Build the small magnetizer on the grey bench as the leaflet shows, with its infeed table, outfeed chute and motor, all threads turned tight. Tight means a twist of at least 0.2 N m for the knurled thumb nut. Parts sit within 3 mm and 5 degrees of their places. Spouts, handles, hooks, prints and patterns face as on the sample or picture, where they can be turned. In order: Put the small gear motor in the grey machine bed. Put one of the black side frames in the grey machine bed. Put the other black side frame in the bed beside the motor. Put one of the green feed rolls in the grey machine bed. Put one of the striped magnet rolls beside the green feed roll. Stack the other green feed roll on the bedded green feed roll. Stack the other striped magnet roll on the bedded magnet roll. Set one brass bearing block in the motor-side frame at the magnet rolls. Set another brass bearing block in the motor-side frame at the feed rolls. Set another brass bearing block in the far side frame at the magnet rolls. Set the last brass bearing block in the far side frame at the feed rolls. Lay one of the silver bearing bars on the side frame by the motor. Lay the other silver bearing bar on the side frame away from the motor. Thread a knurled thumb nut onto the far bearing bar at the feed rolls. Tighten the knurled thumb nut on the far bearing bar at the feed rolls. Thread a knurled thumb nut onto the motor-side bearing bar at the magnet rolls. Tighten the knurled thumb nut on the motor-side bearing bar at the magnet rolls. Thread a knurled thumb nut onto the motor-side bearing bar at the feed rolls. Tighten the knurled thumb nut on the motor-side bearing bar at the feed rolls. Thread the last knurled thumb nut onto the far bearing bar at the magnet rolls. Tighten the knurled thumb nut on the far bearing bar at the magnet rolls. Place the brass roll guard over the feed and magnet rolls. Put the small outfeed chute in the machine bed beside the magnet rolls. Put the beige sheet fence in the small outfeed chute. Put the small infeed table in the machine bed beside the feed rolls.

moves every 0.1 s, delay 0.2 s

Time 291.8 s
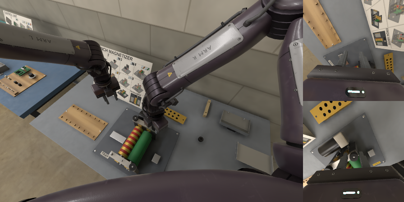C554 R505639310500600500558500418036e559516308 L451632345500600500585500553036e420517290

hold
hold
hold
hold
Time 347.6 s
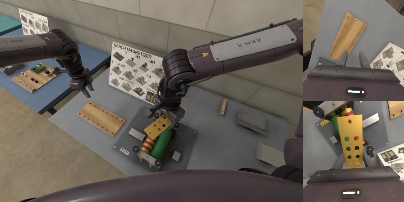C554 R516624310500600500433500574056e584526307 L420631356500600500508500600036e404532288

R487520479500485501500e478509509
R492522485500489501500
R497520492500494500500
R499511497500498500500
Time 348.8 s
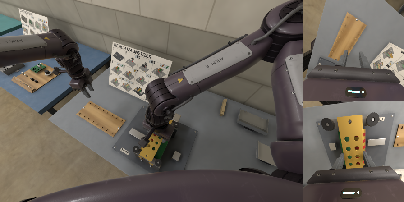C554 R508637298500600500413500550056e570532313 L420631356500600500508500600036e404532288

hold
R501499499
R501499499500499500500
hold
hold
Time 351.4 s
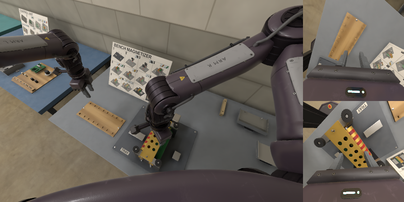C554 R508635298500600500461500592066e573535313 L420631356500600500508500600036e404532288

R520489503500517500540
R531485506500514500540e535489486
R541483509500516500540e543481478
R546487511500517500530e548487473
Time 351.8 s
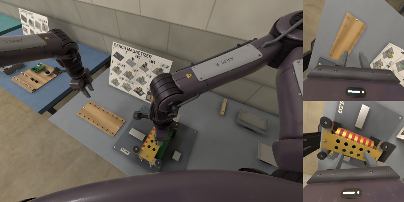C554 R512633299500600500509500600066e579535312 L420631356500600500508500600036e404532288

R547493513500518500500e548499471
R547497514500518500500e546507469
R547499514500518500500e542510467
R548501515500519500500e536512466
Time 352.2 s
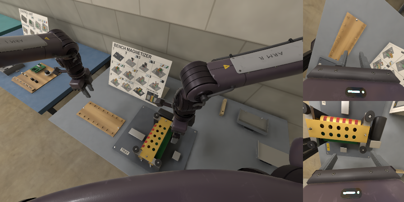C554 R531627305500600500535500594106e599531300 L420631356500600500508500600036e403532288

R548502515500519499500
R547503515500518499500
R547504515500518499500
R547504516500519499500
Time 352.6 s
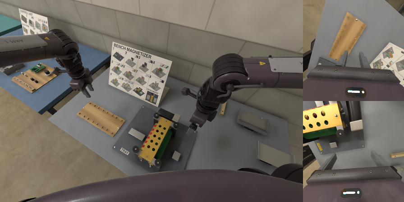C554 R552628312499600500560500580110e617536284 L419631356500600500508500600036e403532288

R547505516500519500500
R547506515501518500500
R547506515500518499500
R546506515500519499500
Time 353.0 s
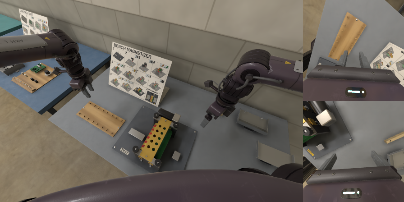C554 R573630319499600500580501560110e626544271 L419631357500600500508500600036e403532288

R546507515501519499500
R546508514501518499500
R545507514500518499500
R544507513500519500500
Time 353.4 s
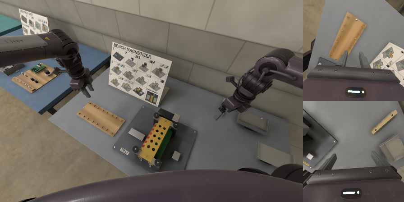C554 R591633325499600500593501538110e629549263 L419631357500600500508500600036e403532288

R544508513501519500500
R544509511500518499500
R544509511500518499500e495494512
R544509511500519499500
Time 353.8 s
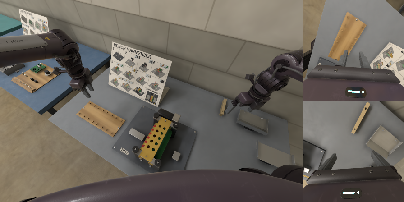C554 R614638332499600500600501507110e629550262 L419631357500600500508500600036e403532288

R543509511501519499500
R543512510501518499500
R544513510501518499500
R542516510500518500500e485511533
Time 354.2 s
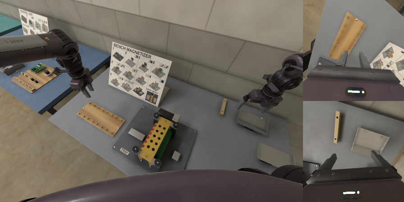C554 R634642337500600499598500478110e627549268 L419631357500600500508500600036e403532288

R539520509500517500500e480520536
R527522506500512499500
R515520502501507499500
R506510499501503499500
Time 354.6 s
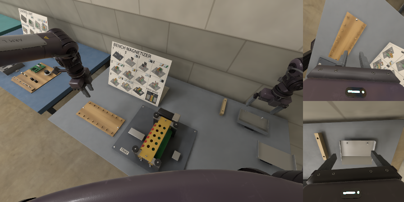C554 R651648342499600499589500455110e621552280 L419630357500600500508500600036e403531288

R501501498
hold
hold
hold
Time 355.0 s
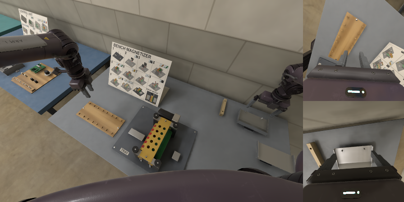C554 R657656343500600500585500447110e618557284 L419631356500600500508500600036e403532288

hold
R498498498
R497498498
hold
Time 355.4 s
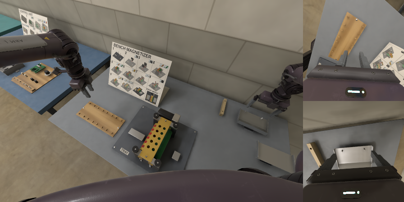C554 R657656343500600500585500447110e618557284 L419631356500600500508500600036e403532288

hold
hold
R499505498
R499513498
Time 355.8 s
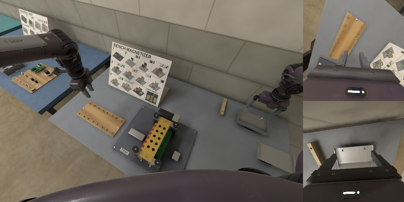C554 R657656343500600500585500447110e618557284 L419631356500600500508500600036e403532288

R499520498
R499523497
R498519497
R499512498
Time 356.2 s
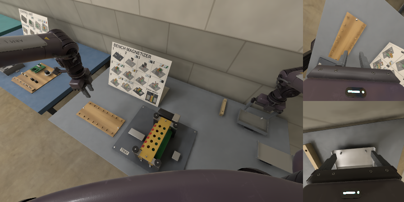C554 R657663343500600500585500447110e616561286 L419631356500600500508500600036e403532288

R499505499
hold
R498499498500500500460
R498499498500500500460
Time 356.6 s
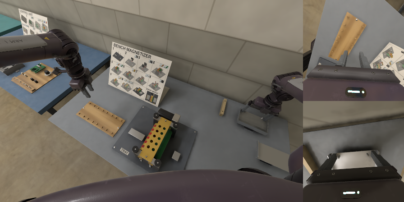C554 R657668343500600500585500447110e614565288 L419631356500600500508500600036e403532288

R498499498500500500460
hold
hold
R498499497500500500460
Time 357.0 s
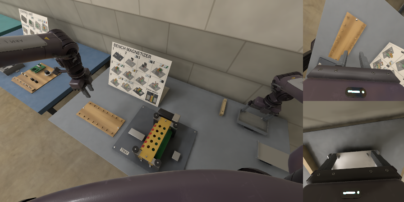C554 R657668343500600500585500447108e614565288 L419631356500600500508500600036e403532288

R499499497500500500490
R499499497500500500490
R499499497500500500490
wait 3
R498499498
hold
hold
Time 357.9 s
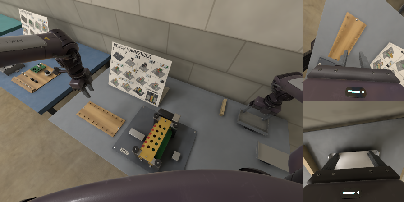C554 R657668343500600500585500447095e614565288 L419631356500600500508500600036e403532288

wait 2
R499489498
R498480498
R495474497
R491472495
R482471494
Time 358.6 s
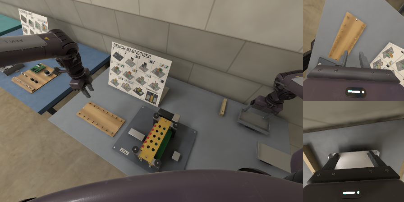C554 R657665343500600500585500447095e616562286 L419631356500600500508500600036e403532288

R472471494500498501500
R461473493499495501500
R454476492499492500500
R450478492499490500500e507492486
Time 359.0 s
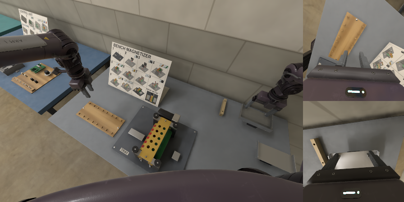C554 R650653342500600501586500448095e622555277 L419631356500600500508500600036e402532288

R449479491499490501500e505493490
R449480492499490501500e502495496
R449480492499489501500
R449480492499489501500
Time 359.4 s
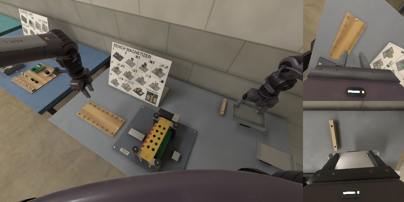C554 R632645339501600501591499459095e627551268 L419631356500600500508500600036e403532288

R449481491499489501500
R449481491499489501500
R449481492499489500500
R448482492499489500500e492492519
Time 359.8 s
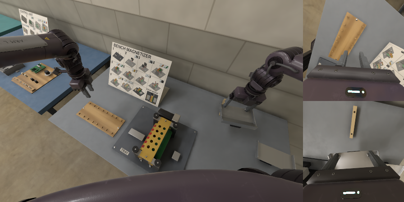C554 R607636336500600501597500476095e627550266 L419631356500600500508500600036e403532288

R447482492499489501500e489486523
R448483492499489501500e486478525
R448484491499489500500e482474528
R449485492499489500500e479476529
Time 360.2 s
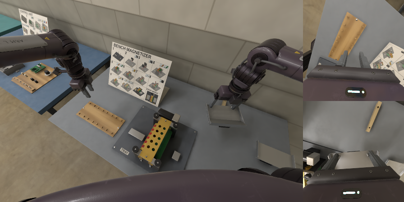C554 R585629333500600501600500493095e625547272 L419631356500600500508500600036e403532288

R448486492499489500500e475475531
R448488492499489500500e471477532
R448489493499489500500e468482532
R447490493499490501500e464485531
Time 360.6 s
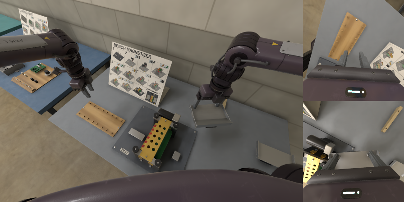C554 R562623330500600501600499509095e617536284 L419631356500600500508500600036e403532288

R446492493499490501500
R447493494499490500500
R447494494499490500500
R447496494499491500500e454494525
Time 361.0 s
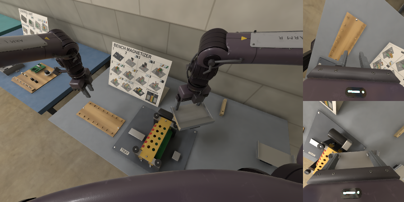C554 R542620328500600501597500523095e603529296 L419631356500600500508500600036e403532288

R448499494500491500500e452494521
R447500495500491500500e450498519
R448502495499491500500e449501516
R448504495499491500500e449502512
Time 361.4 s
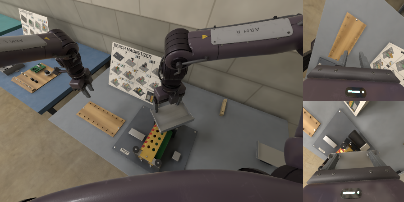C554 R516619326500600501592500539095e584526307 L420631356500600500508500600036e403532288

R449506495500491500500e448504508
R450509494499490500500e448507505
R451512494499488500500e448508501
R455518494500486500500
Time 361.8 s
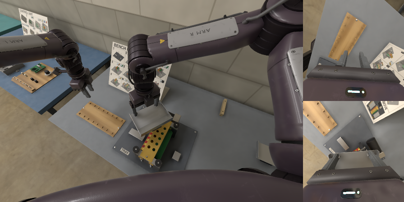C554 R493621324500600501586499551095e562527312 L420631356500600500508500600036e404532288

R460525493500485500500
R475533493500484500500
R490540493500483500500
R503542494499483500500
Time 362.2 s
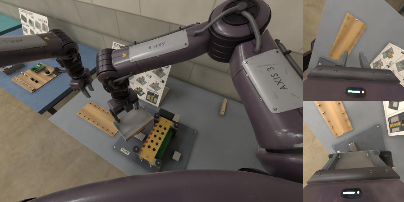C554 R472630322500600500574499568095e541532312 L420631356500600500508500600036e404532288

R509539495499486500500
R508532496500490500500
R505523496500493499500
R503511497
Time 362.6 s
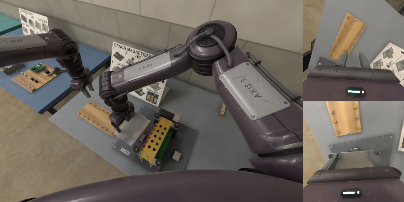C554 R470649320499600500555500584095e535542313 L420631356500600500508500600036e404532288

R502502498
hold
R503498499499500499500
hold
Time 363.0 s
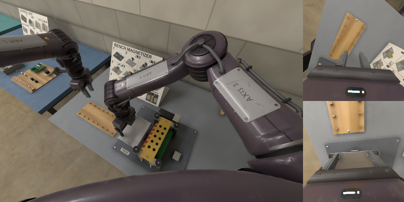C554 R471656319499600501549500587095e534546313 L420631356500600500508500600036e404532288

hold
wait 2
R502498499
R504498499
hold
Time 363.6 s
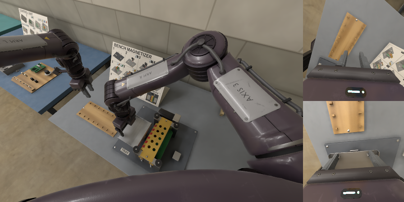C554 R471656319500600500549500587095e534546313 L420631356500600500508500600036e404532288

hold
hold
R501503498
R502509499
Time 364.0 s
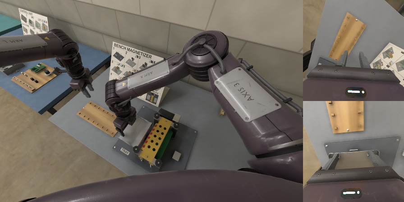C554 R472656319500600500549500587095e535546313 L420631356500600500508500600036e404532288

R502512500499500498500
R502512499
R502509499
R502506498
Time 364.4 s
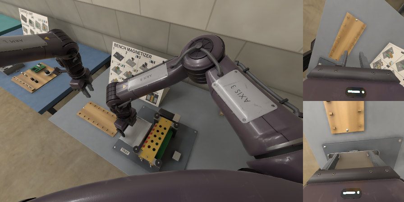C554 R472659319500600500550500587095e534549313 L420631356500600500508500600036e404532288

R501502498
hold
R502498499
hold
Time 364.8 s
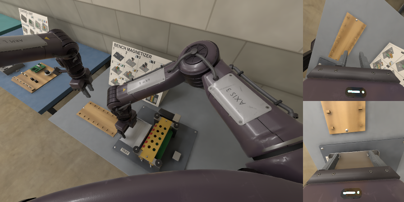C554 R472663319501600500549500587095e533551313 L420631356500600500508500600036e404532288

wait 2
R501502498
R501505498
R502503499
hold
